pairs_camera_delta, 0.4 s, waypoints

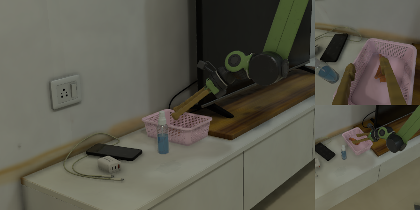R 67 23 1623, -76 59 27, 12 -28 95, 56. Camera 563, -4 -96 -27

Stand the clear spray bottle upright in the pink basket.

position x=+5 y=-15 z=-93 rotation rx=-0.4 ry=-12.4 rz=+0.6 grip=+8
